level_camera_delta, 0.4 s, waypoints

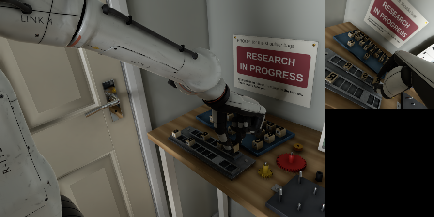R 140 438 595, -1 100 -1, 82 1 57, 8, tips 22 46 176, 23 86 177, 10 64 89, -15 61 80, -31 60 72. Camera 494, -7 45 89, 99 15 0

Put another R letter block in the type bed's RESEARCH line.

R501518500500499500492t500506498i500495499m500500500r500500500l501500500
